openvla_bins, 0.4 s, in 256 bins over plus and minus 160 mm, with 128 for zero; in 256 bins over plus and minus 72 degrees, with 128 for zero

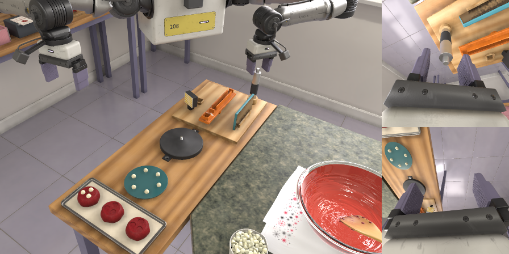R -326 -125 866, -1 83 56, -89 -26 37, 94. L 237 -208 1166, -4 77 63, -92 22 -32, 53. Camera 724, 4 -77 -63

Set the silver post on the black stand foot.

128 128 128 128 128 128 255 127 152 148 128 128 128 143
